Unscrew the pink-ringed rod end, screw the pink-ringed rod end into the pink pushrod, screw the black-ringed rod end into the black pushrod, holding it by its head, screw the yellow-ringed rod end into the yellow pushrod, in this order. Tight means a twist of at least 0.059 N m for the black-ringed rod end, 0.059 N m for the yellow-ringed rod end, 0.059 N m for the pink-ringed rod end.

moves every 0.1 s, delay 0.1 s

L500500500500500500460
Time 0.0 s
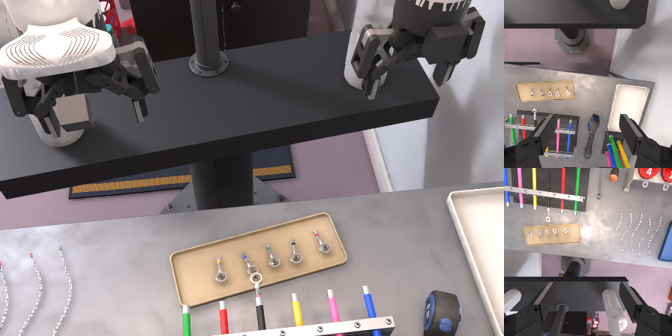C554 R453616348500600500403500477085e396544403 L543625370500600500597500523086e562543446

L497502499499499501460
L494505497498498502460
L488510493496496504460
L482515489494494506460
L476520486492492508466
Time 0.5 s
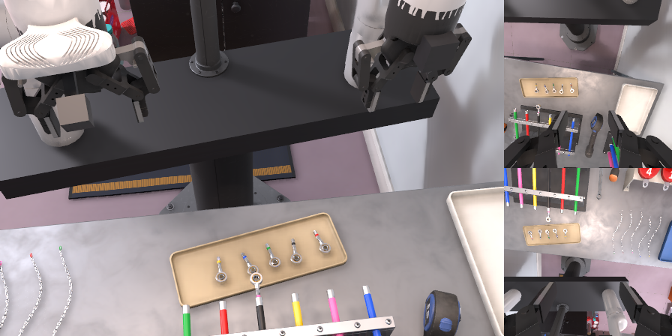C554 R453616348500600500403500477085e396544403 L538630367495600494596507529044e562543447

L472522484491490509500
L471523484490489510500
L473522484490489511500
L475521485490489511500
L476520486491489511500
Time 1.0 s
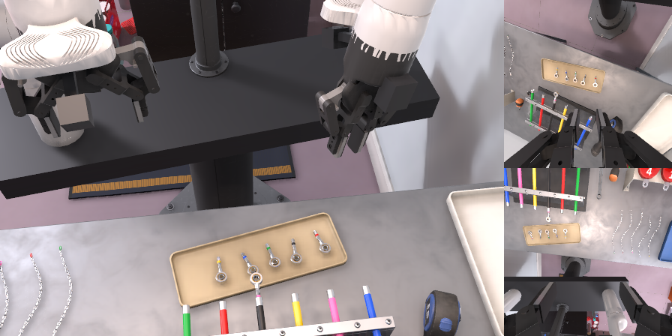C554 R453617348500600500403500477085e396544403 L524643357480595475585529544025e561542449

L476518487491490511500
L479517488491490511500
L481516489492489511500
L482516490493489511500
L483515490493490510500
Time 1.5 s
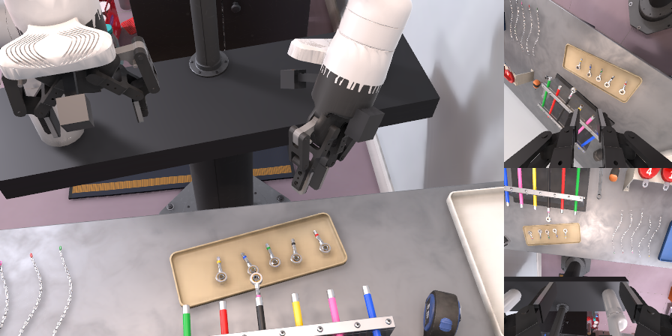C554 R453616348500600500403500477085e396544403 L512652351470585457567551554025e561543447

L485513491493490509500
L485512492493490509500
L487512493493490510500
L488511493493490509500
L489511493494490508500
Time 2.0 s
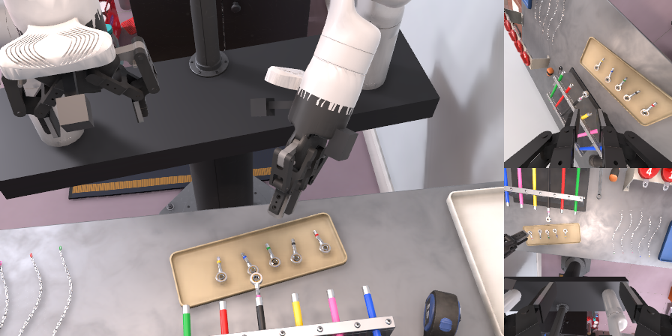C554 R453616348500600500403500477085e396544403 L505659346466573441546568557025e560544440

L489511493494490509500
L491510494493489509500e487507478
L490509495493489508500e478507480
L491508495493489508500e475509479
L493509495494489508500e473511477
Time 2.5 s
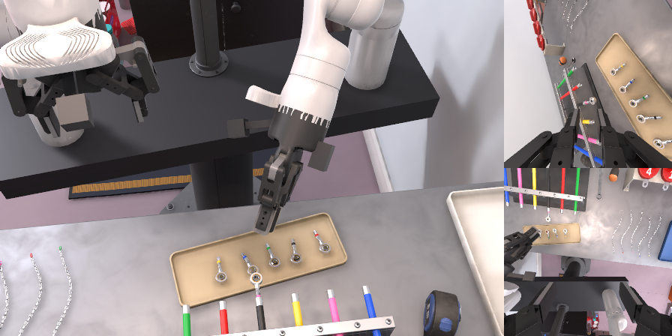C554 R453616348500600500403500477085e396544403 L499665342469560426522580556025e552548428

L493508496493489508500e469513478
L494508495493489508500e462515479
L494508496492488508500e455518482
L494507496491487508500e447521485
L495507497491486508500e443525488
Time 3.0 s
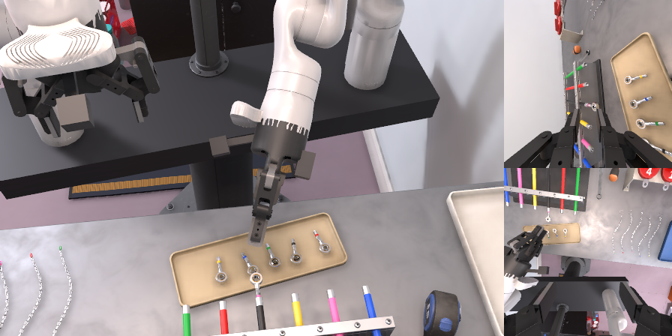C554 R453616348500600500403500477085e396544402 L496669340479545413498589546025e531556418

L497506496491485507500e447528489
L497506497490485507500
L499505499490485507500
L499505499491485506500
L500503499492486505500
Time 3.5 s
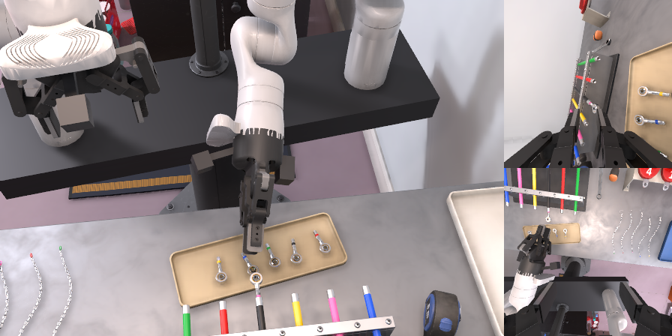C554 R453616348500600500403500477085e396544403 L495671338499528404475593527025e506571413

L500503500493489503500
L500502501494492502500
L500502501496495501500
hold
hold
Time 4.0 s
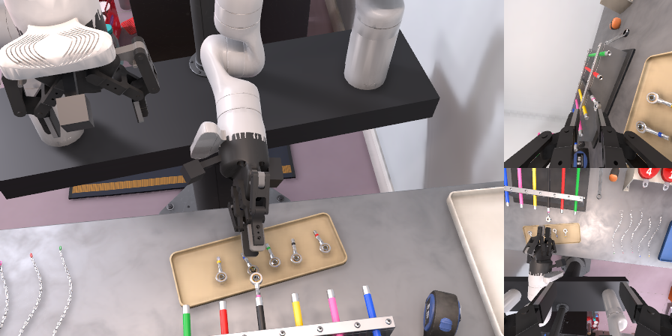C554 R453617348500600500403500477085e396544403 L495672339511520403469594516025e497578413

hold
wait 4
L500501499500500499500
L500502498500501497500
L500504496499501493500
L501506495499502490500
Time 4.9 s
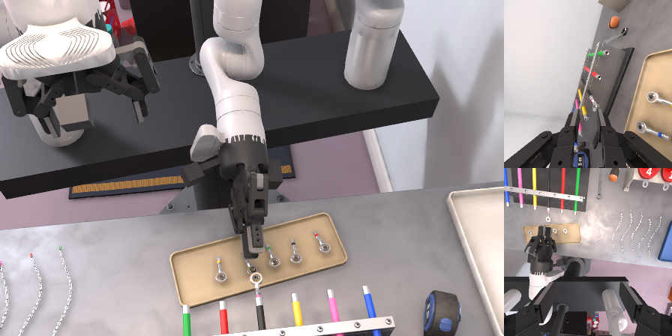C554 R453616348500600500403500477085e396544403 L496673338511519402475596515025e495580412

L500509494499502488500
L501509493498502486500
L500508491498502488500
L502507489499502492500
L501505489500501495500
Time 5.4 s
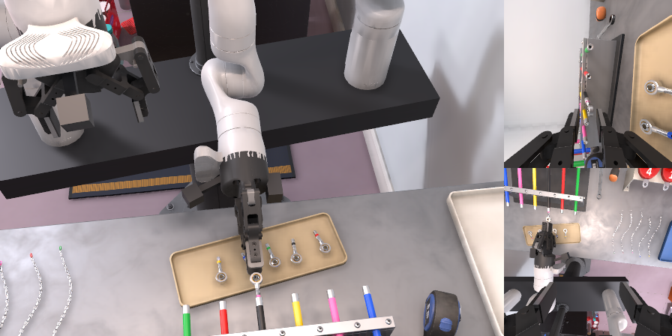C554 R453616348500600500403500477085e396544403 L496677333511514402496599514025e490588410

L501502491
L500501494
L501501496
hold
L500500499
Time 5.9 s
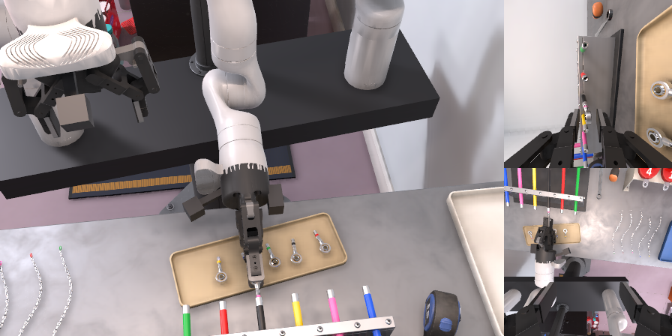C554 R453616348500600500403500477085e396544403 L496678330511514402498599514025e490588408

L500500500500500500484
hold
L500500500
hold
hold
hold
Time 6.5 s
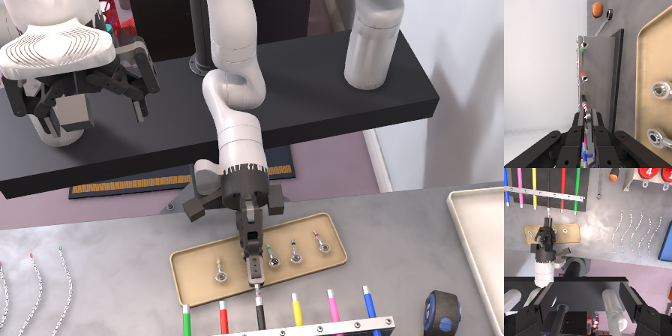C554 R453616348500600500403500477085e396544403 L496678330511514402498599514009e490588408

L500500500500500500497
hold
hold
hold
L500500500499499511500e511501487
L500500500498497523500e515502482
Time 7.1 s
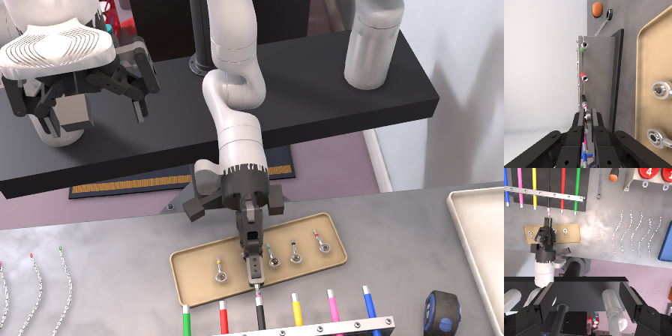C554 R453616348500600500403500477085e396544403 L496678330511514402496599514009e492589406

L500500500498496528500e511501486
L500500500498496528500e509501489
L500500500498496527500e509502490
L500500500498496527500
L500500500497496527500
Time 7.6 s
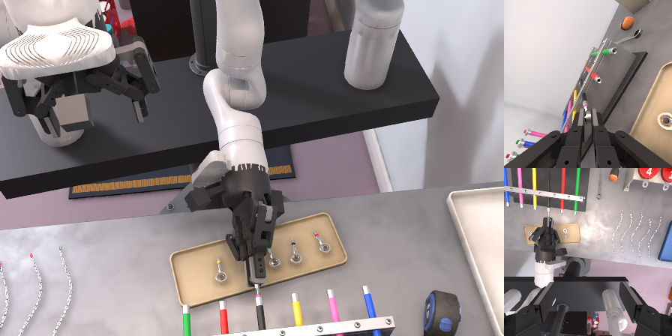C554 R453616348500600500403500477085e396544403 L496678330511514402447584506009e498589400

L500500500497496527500
L500500500498496528500
L500500500498496528500e511503488
L500500500497496527500e511505487
L500500500497496527500
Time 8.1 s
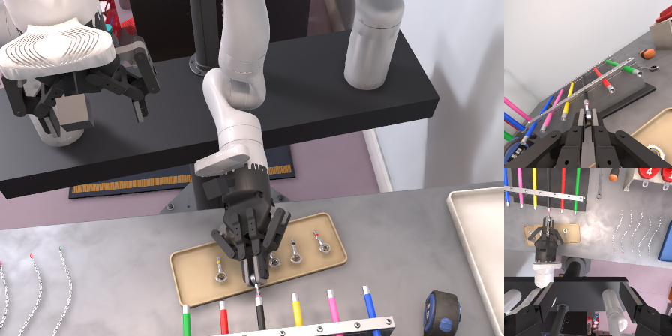C554 R453616348500600500403500477085e396544403 L496678330511514402411545497009e503591394

L500500500497496528500
L500500500497496528500
L500500500498496528500
L500500500498496528500e512505488
L500500500497496527500e512507487
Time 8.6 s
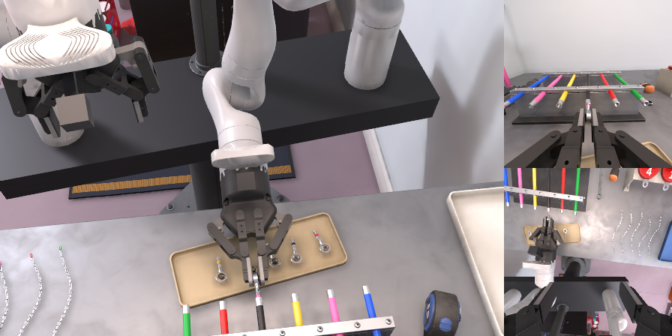C554 R453616348500600500403500477085e396544403 L496678330511514402401492488009e509594388

L500500500497496527500
L500500500497496528500
L500500500497496529500
L500500500498496529500
L500500500498496529500e514509488
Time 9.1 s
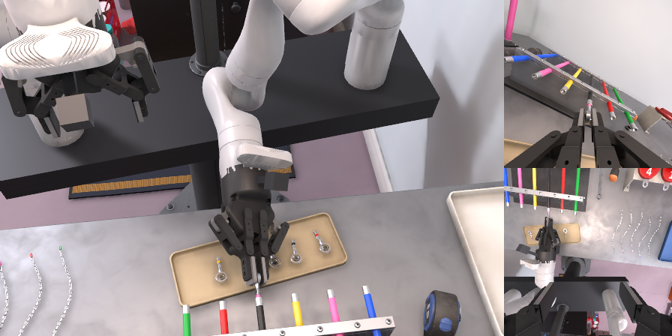C554 R453616348500600500403500477085e396544403 L496678330511514402421441483009e514598383

L500500500497496529500e514511487
L500500500497496529500e512511488
L500500500497496529500e512511489
L500500500497496529500e513512489
L500500500498496528516e511510491
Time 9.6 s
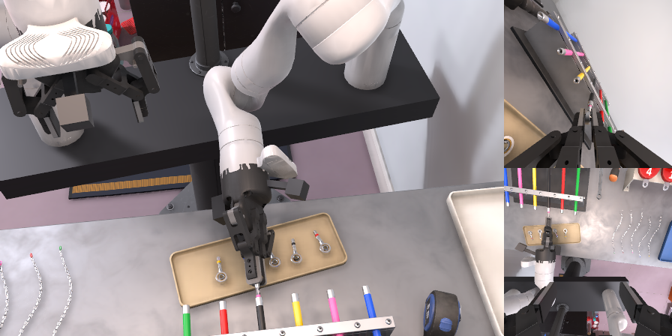C554 R453616348500600500403500477085e396544403 L496678330511514401467407484009e522604376

L500500500498496525500e503501498
L500500500498497519500e494494505
L500500500499499510500e495494505
hold
hold
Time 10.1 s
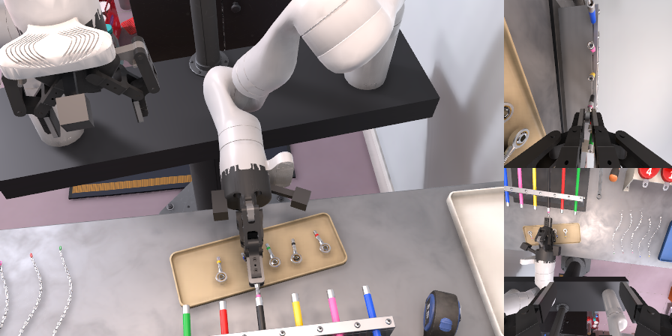C554 R453616348500600500403500477085e396544403 L496678330510514401502401486019e521604376

hold
hold
hold
L500500500502502482500e479481520
L500500500503505464500e459467540
L498499501504506460500e455469546
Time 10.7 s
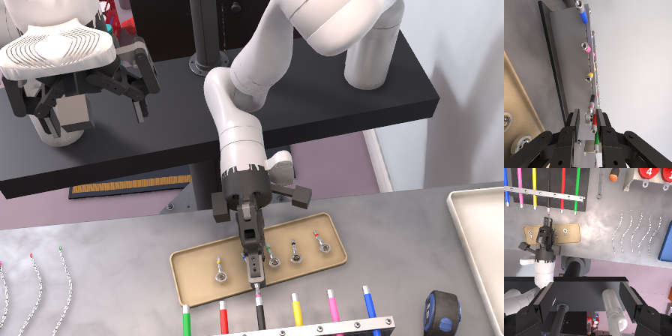C554 R453616348500600500403500477085e396544403 L496678330510513401475404485025e512597385

L501500501504505461500e459476546
L500499501504505462500e460482546
L501499501504504463500e463488545
L500499501503504464500e464493545
L499499501503504464500e465498546
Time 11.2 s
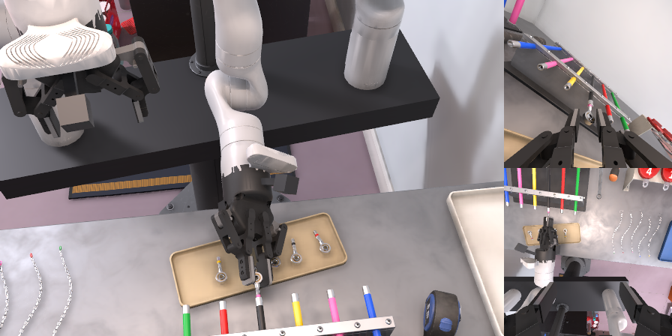C554 R453616348500600500403500477085e396544402 L496678330510513401417446484025e490589408

L500500501504504464500e466502546
L500500501504505464500e467507548
L499501501504505463500e466513549
L499500501504505462500e467519551
L499500501503505461500e467526553
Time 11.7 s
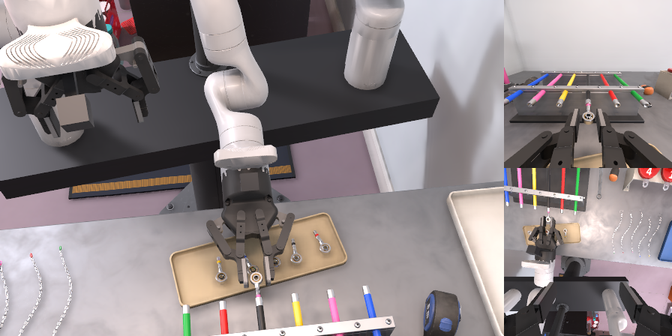C554 R453616348500600500403500477085e396544402 L496679330510514402401514492025e471595433

L500500501503505460500e467535555
L500500501504505462500e471540553
L500499501503505465500e478538545
L500499501503504467500e486530531
L499500501502504471500e491521521
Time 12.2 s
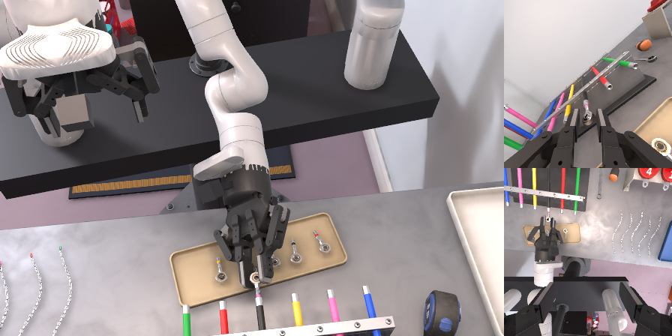C554 R453616348500600500403500477085e396544403 L496678330511514402433574504025e458613457

L500500501502503476500
L501501501502503477500
L499500500502503477484e498506505
L500500500502503477500e501498499
L499499500502504478500
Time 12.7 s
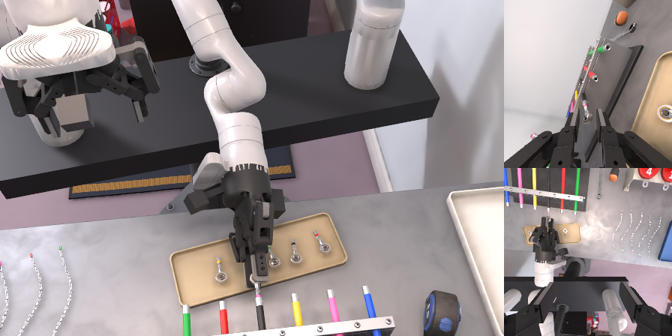C554 R453617348500600500403500477085e396544403 L496678330511514402473596511025e456618461

L501500500502503478500e500501501
L500500500501502486500
L500500500500499505500
L500500500499498518500
L500500500498497522500
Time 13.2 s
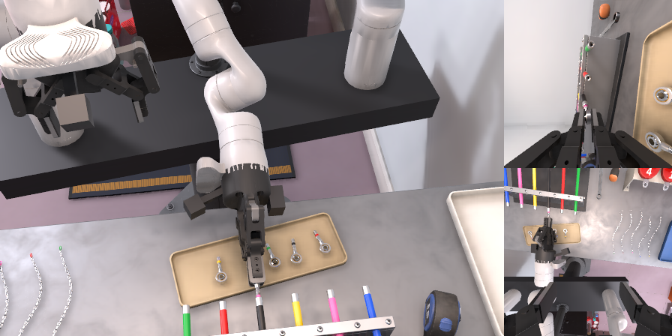C554 R453616348500600500403500477085e396544403 L496678330510514402481597512009e457616460

L500500500498496523500
L500500500498496527500
L500500500497496530500
L500500500497496531500
L500500500497496531500
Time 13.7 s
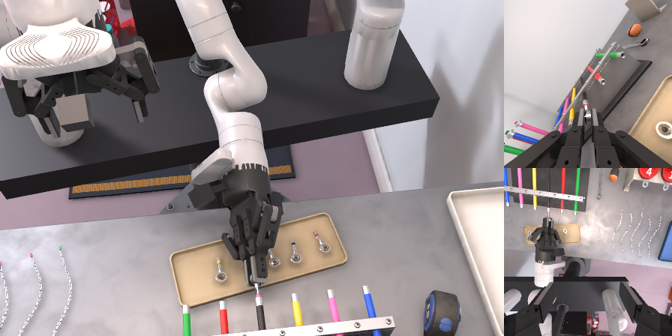C554 R453616348500600500403500477085e396544403 L496678330510514401433575503009e460608452

L500500500498496530500
L500500500498496529500
L500500500497495529500
L500499500497495529500
L500500500498496528500
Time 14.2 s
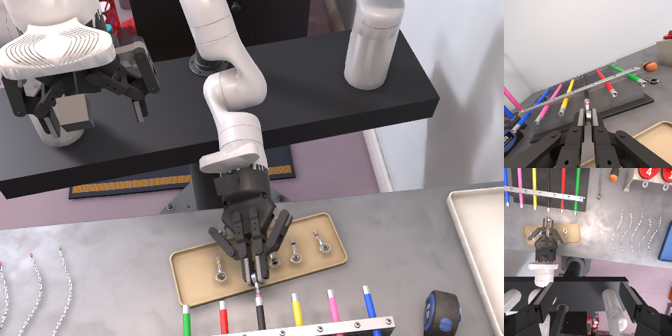C554 R453616348500600500403500477085e396544403 L496678330511514402404526493009e465601444

L500500500498496531500e518481470
L500500500497495535500e529474453
L500500500497495537500e535477446
L500500499497495537500e537483446
L500500499497495538500e538490447
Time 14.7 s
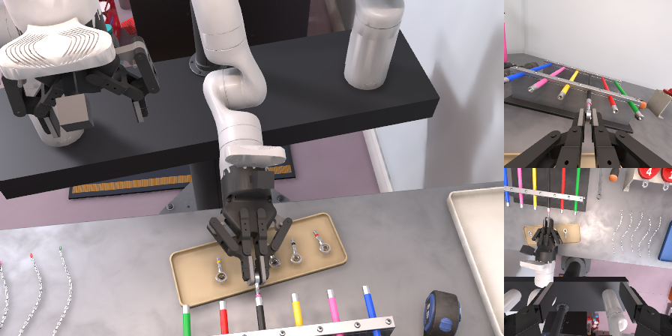C554 R453616348500600500403500477085e396544403 L496678330511514402410460485009e481590421

L500500499497495538500e540496447
L500500499497495538500e541502447
L500500499497495537500e541508450
L500500499497495533500e533510462
L500500498497496529500e520508477
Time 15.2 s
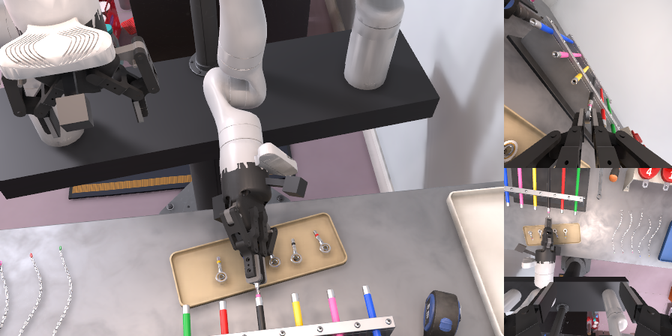C554 R453617348500600500403500477085e396544403 L496678330511514402459410483009e502591396

L500500498497496528516e512505486
L500500498498497525500e510504490
L500500498498497521500e508503492
L500500498499498513500e505503494
hold
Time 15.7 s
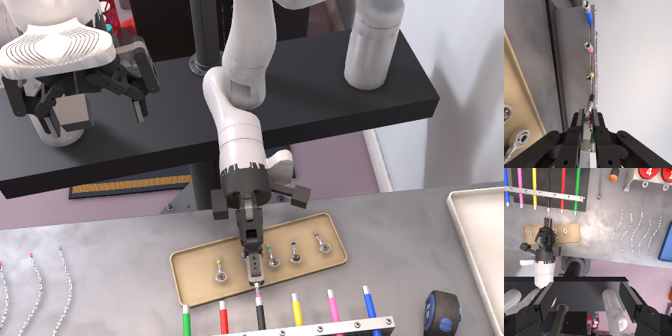C554 R453616348500600500403500477085e396544403 L496678330511514402501401486024e507593390

hold
L500501501500500500500
hold
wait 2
L499501500502503484500e483492519
L499501500503505468500e466487538
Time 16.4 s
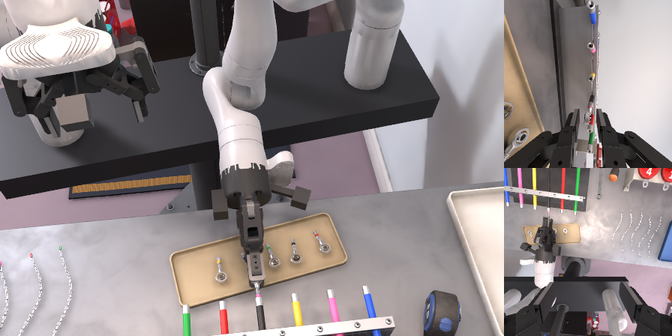C554 R453617348500600500403500477085e396544403 L497678330511514402498401486025e504592393

L499498501503505463500e462488545
L501499500503504464500e464492545
L500499500503505464500e465496546
L500499501504505464500e466501546
L500499501503504464500e467505547
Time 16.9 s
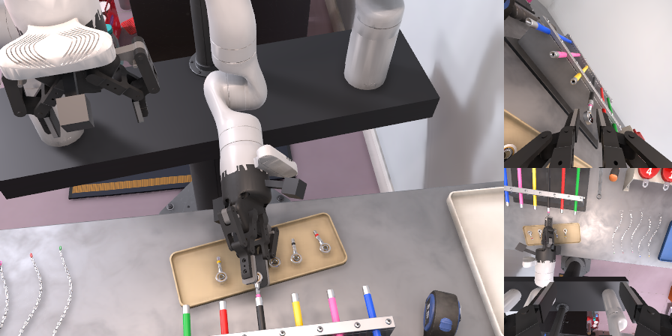C554 R453616348500600500403500477085e396544402 L496679330510514401434427483025e483589417

L500499501503504464500e467511548
L500500501503505463500e467516550
L500499501503505463500e469521550
L500499501503504466500e472525547
L500499501503504469500e479524539
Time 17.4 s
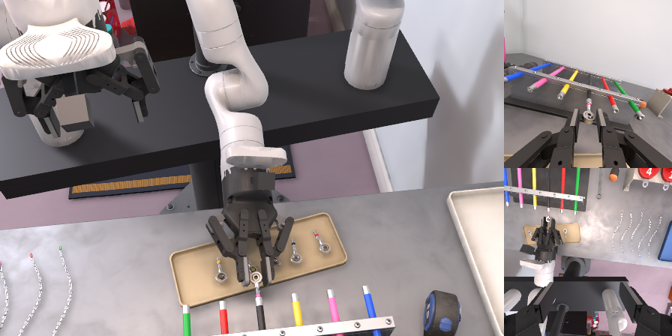C554 R453616348500600500403500477085e396544403 L496678330510514401402487488025e466600442

L500500501503504470500e486519528
L500499500502504470500e490515520
L500500500502504469500e492514517
L500500500503504469500e492514516
L499500500503504469500e492515517
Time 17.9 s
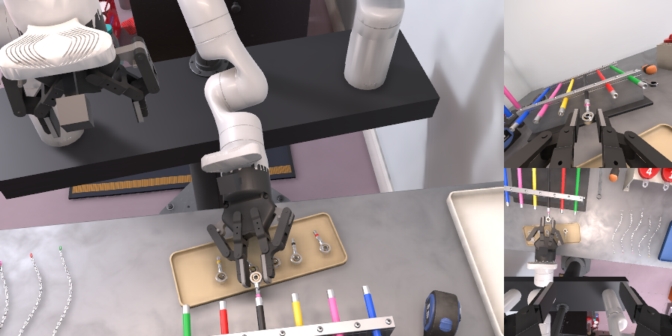C554 R453617348500600500403500477085e396544403 L496678330510514402411545497025e460609453

L500500501503504469500
L500500501502504471500
L500500500502504474500
L500500500502503477500
L500500500502503478484e497508507
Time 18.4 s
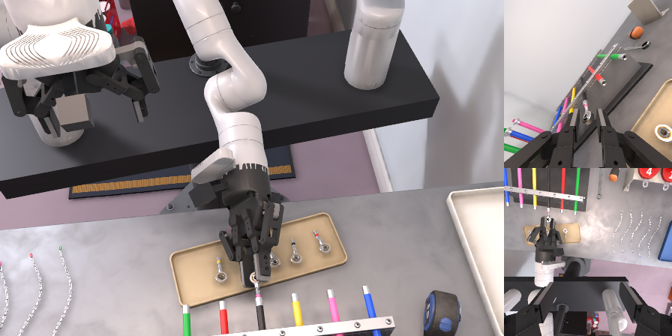C554 R453616348500600500403500477085e396544403 L496678330510514402448585506025e456618461

L500500500502503478500e499503502
L501500500502503478500e500499499
L499500501502503478500e500499500
L500500500502503478500e500501501
L499500500501502491500e500501501
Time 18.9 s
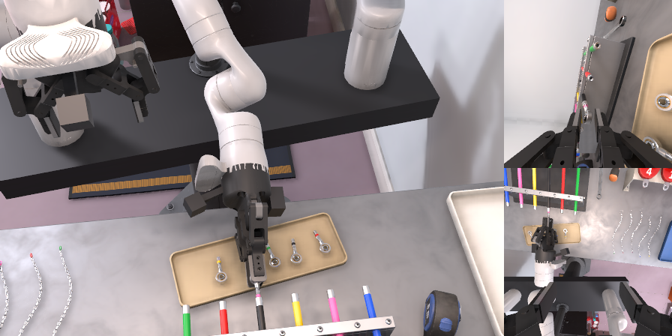C554 R453616348500600500403500477085e396544403 L496678330511514402489599513009e456618462

L500500500499499510497e501496497
L500500500498497520500
L500500500498496523500
L500500500498496525500
L500500500498496528500
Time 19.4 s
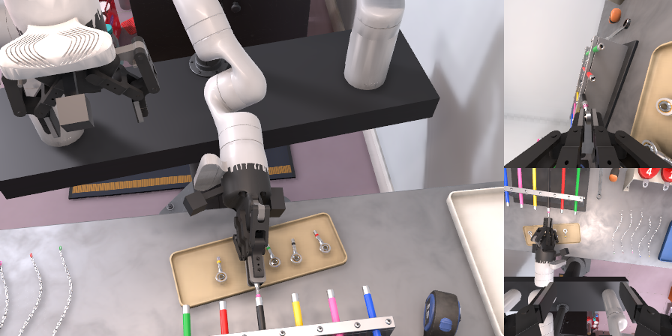C554 R453616348500600500403500477085e396544403 L496678330511514402465593509009e458613458

L500500500498496530500
L500500500497496531500
L500500500497496531500
L500500500498496530500
L500500500498496529500
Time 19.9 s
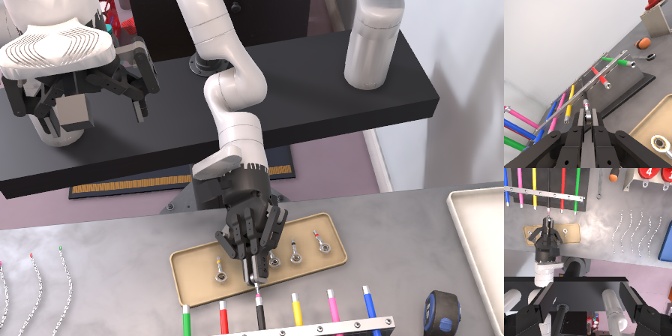C554 R453616348500600500403500477085e396544403 L496678330510514401419558500009e462604449

L500500500497496529500
L500500500497495529500
L500500500498495530500e513484478
L500500500497496533500e523476461
L500500500497495536500e531475450
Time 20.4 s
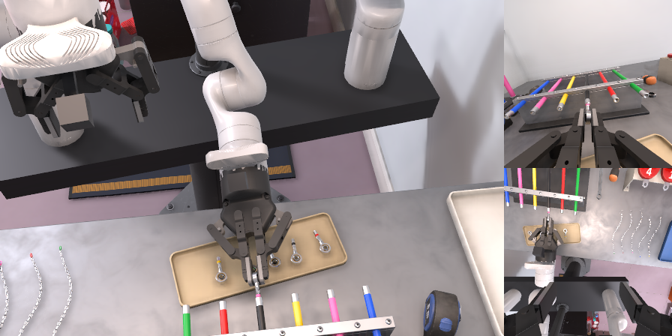C554 R453616348500600500403500477085e396544403 L496678330511514402401504490009e470596436

L500500500497495537500e536479447
L500500500497495538500e538485446
L500500500497495538500e539491447
L500500500497495538500e540498448
L500501500497495538500e541504449
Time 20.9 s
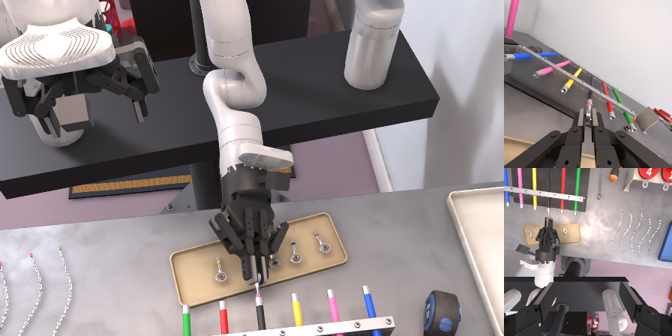C554 R453617348500600500403500477085e396544403 L496678330511514402425436483009e491589407

L500500500497495535500e538508454
L500500500497496531500e527508469
L500500500498496529500e516506483
L500500500498496527516
L500500500498497523500
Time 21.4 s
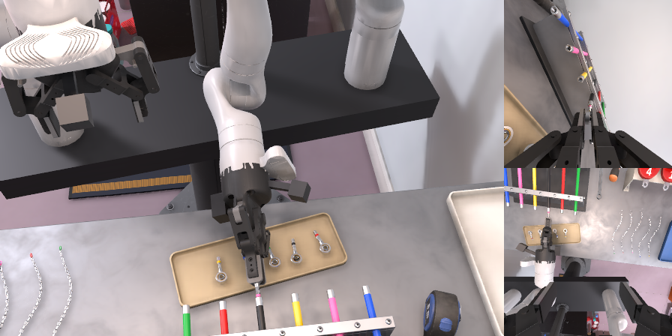C554 R453616348500600500403500477085e396544403 L496678330511514402480403484009e505592392

L500500500498498518500
L500500500499498510500
hold
hold
hold
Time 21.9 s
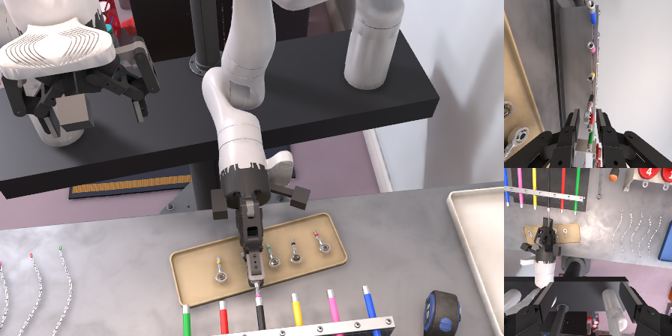C554 R453616348500600500403500477085e396544403 L496678330511514402502401486025e506593391

hold
L500500500
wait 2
L500500500502503484500e485492518
L500500500503505468500e468487536
L499499501503505463500e462489544
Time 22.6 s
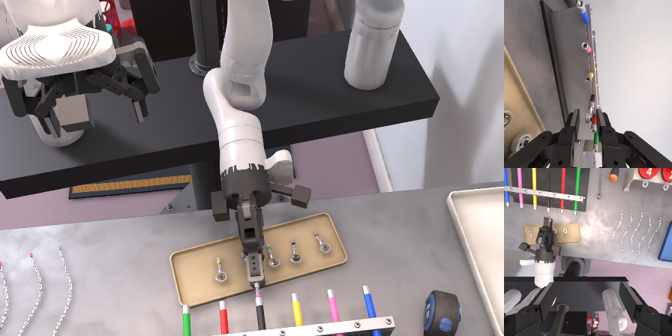C554 R453616348500600500403500477085e396544403 L496678330510514401478404484025e499590398

L500500500503505464500e463493545
L500499500504505464500e465496546
L500499501504504464500e467501546
L499499502503504464500e467506547
L500500501503505464500e467512548
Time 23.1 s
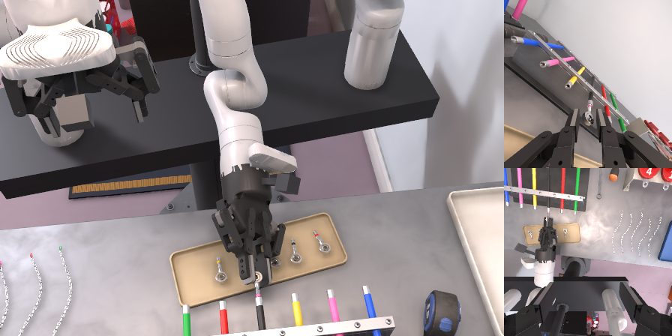C554 R453616348500600500403500477085e396544402 L496678330510514401420442483025e479590422

L500500501504505463500e467517550
L500500501504505463500e469522550
L499500501503504466500e472526547
L500499501502504469500e478525538
L499499501502504470500e485519527
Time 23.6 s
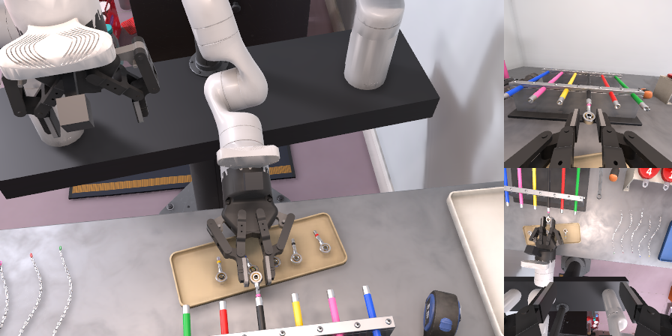C554 R453616348500600500403500477085e396544403 L496678330510514401401504490025e464602446

L501500501503504470500e490515520
L500500500503504470500e492514517
L500500500503504469500
L499501500503504469500
L500501501503504469500
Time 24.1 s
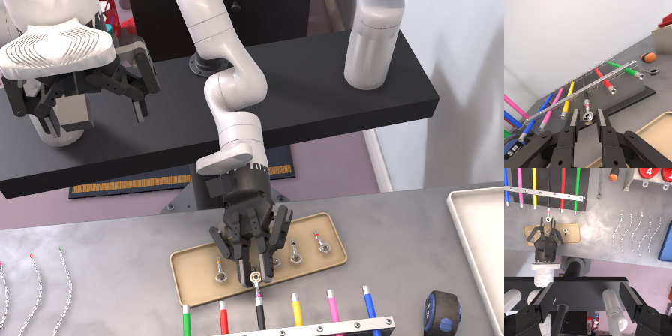C554 R453616348500600500403500477085e396544403 L496678330511514402420560500025e459610455

L500500500502504471500
L500500500502504474500
L500500500502504476500
L500499501502503478484e499504504
L500500500502503478500e500501502
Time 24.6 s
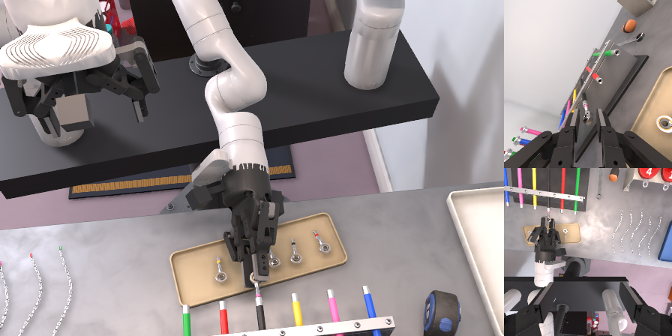C554 R453616348500600500403500477085e396544403 L496678330511514402459591508025e456618461

L499500500502503478500e500501501
L500501500502503478500e500498499
L500500500502503478500e500499500
L500500500501501495500
L500500500499498519500
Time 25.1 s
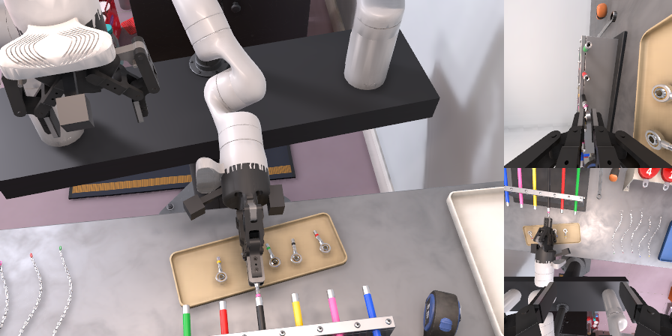C554 R453616348500600500403500477085e396544403 L496678330511514402491599513009e456617461

L500500500497496532500
L500500500497495533500
L500500500498495532500
L500500500497495532500
L500500500497496531500
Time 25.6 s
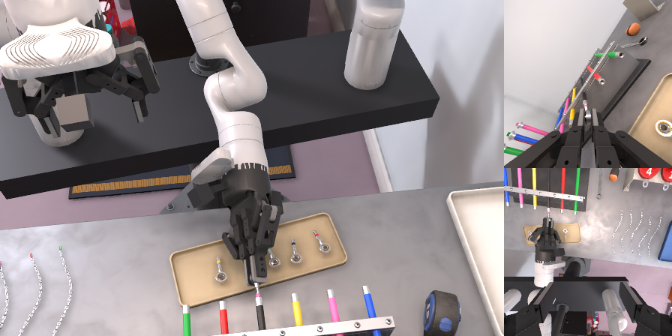C554 R453616348500600500403500477085e396544403 L496678330511514402435576503009e460607452

L500500500498496530500
L500500500498496529500
L500500500497496529500
L500500500497496529500
L500500500498496528500
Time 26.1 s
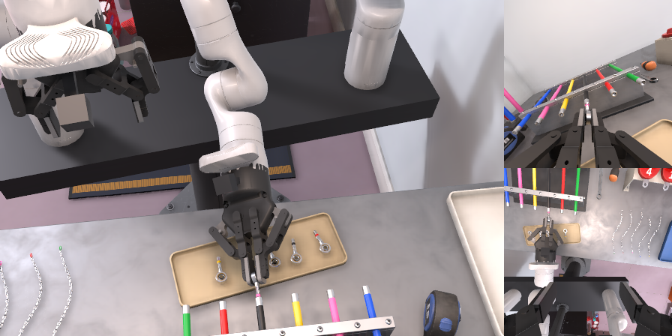C554 R453616348500600500403500477085e396544403 L496678330510514401404528494009e465601444

L500500500498496528500
L500500500498496529500e514486478
L500500500497496529500e521482466
L500500500497495529500e527482459
L500500500497495532500e532483453
